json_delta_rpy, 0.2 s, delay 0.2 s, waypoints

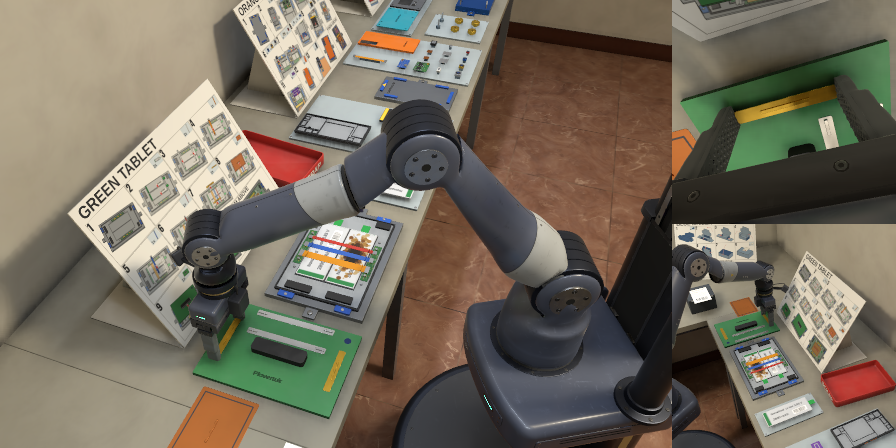R 607 -65 803, 0 0 -100, -50 -86 0, 81. Camera 540 626 1673, -13 -72 -68, -98 18 0

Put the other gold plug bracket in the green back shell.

{"arm": {"position": {"x": 0.0, "y": -0.7, "z": -2.5}, "rotation": {"roll": -0.2, "pitch": 0.1, "yaw": 0.2}, "grip": 0.80}}
